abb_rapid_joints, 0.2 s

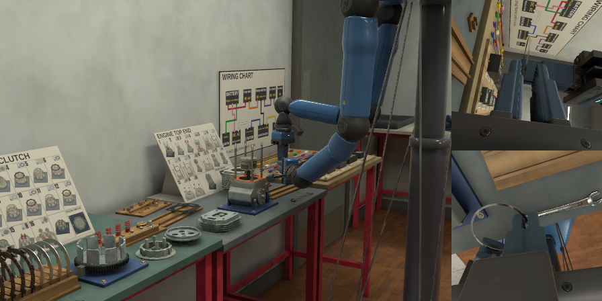R joints -10 2 97 0 -99 25, 448 -149 928, 1 0 -100, -26 -97 0, 4. L joints -32 -5 61 150 -39 114, 431 -89 922, 64 -77 0, 0 0 100, 15. Torso joints 832. Base. Camera -329 1968 1349, 43 -89 -17, -90 -44 0
T_ROB_R: MoveAbsJ [-10.2,2.5,97.1,-0.1,-98.9,25.4], vmax, fine, tool0;
T_ROB_R: g_MoveTo 4.0;
T_ROB_L: MoveAbsJ [-32.4,-4.9,60.6,150.0,-38.6,114.4], vmax, fine, tool0;
T_ROB_L: g_MoveTo 14.7;
Set_torso [831.8];
Set_base [0.0,0.0,0.0];

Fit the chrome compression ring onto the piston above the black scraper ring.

T_ROB_R: MoveAbsJ [-10.2,2.5,97.0,0.0,-98.9,25.4], vmax, fine, tool0;
T_ROB_R: g_MoveTo 0.0;
T_ROB_L: MoveAbsJ [-32.0,-4.2,59.2,149.3,-39.6,114.3], vmax, fine, tool0;
T_ROB_L: g_MoveTo 0.0;
Set_base [0.0,-0.1,0.0];
